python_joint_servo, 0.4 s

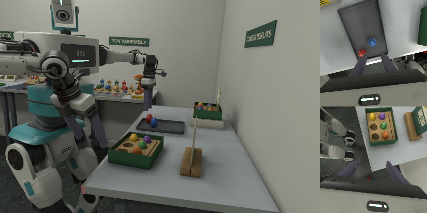R joints 86 75 -87 118 106 -71 -43, 397 -238 921, 5 42 -91, 99 -12 0, 100. L joints 82 82 -84 132 88 -89 59, 319 327 894, 0 -1 -100, 15 -99 1, 54. Torso joints 337. Base. Camera 847 -767 1200, -37 90 -24, 92 39 5
right.servo_j([1.503, 1.309, -1.515, 2.053, 1.846, -1.240, -0.759])
right.gripper.move(0.100)
left.servo_j([1.436, 1.437, -1.462, 2.310, 1.544, -1.559, 1.027])
left.gripper.move(0.054)
torso.move(0.337)
base.move(0.000, 0.000, 0.000)

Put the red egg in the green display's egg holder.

right.servo_j([1.503, 1.308, -1.515, 2.052, 1.845, -1.241, -0.758])
left.servo_j([1.370, 1.613, -1.485, 2.269, 1.504, -1.479, 0.816])
